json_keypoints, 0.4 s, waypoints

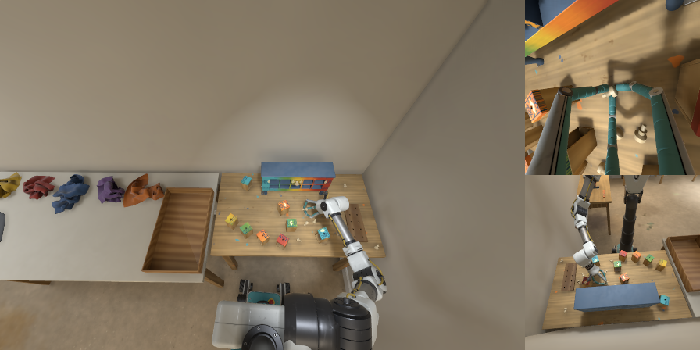R 602 -234 816, 26 42 -87, -56 -67 -49, 14, tips 0 -13 199, 13 7 199, -12 6 199. Base. Camera 45 -4 2040, 54 5 -84, 8 -100 0
{"arm": {"points": [570.8, -284.1, 920.2, 611.2, -222.5, 824.0, 592.0, -245.5, 807.2], "thumb": [0.0, -13.1, 199.0], "index": [12.7, 6.6, 199.3], "middle": [-11.7, 6.4, 198.9]}, "base": [0.0, 0.0, 0.000]}

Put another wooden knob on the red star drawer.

{"arm": {"points": [523.0, -306.0, 1015.2, 565.1, -249.4, 917.6, 556.3, -264.1, 907.3], "thumb": [0.0, -8.2, 197.6], "index": [4.2, 2.0, 196.4], "middle": [-4.7, 5.0, 197.0]}, "base": [0.0, 0.1, 0.000]}
